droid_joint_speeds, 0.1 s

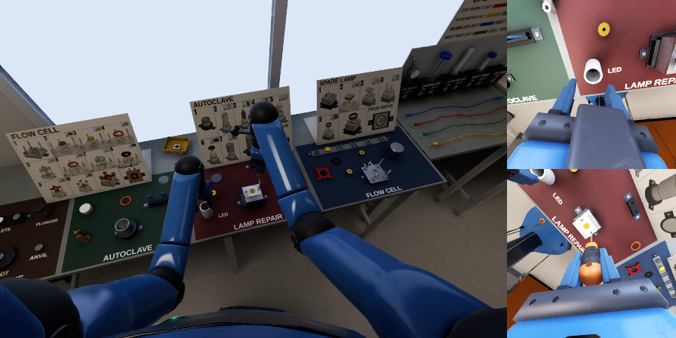R joints -24 35 77 0 -112 123, 580 5 245, 0 0 -100, 99 -16 0, 32. L joints 0 10 92 0 -102 -2, 496 214 112, 0 1 -100, -4 -100 -1, 56. Torso joints 845. Base. Camera 102 4 910, 57 3 -82, 6 -100 0

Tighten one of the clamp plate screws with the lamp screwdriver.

[0.01, 0.03, -0.04, 0.00, 0.02, -2.24, 1.00, 0.00, 0.00, 0.01, 0.00, 0.00, 0.00, 0.41, 0.000, 0.000, 0.000, 0.00]
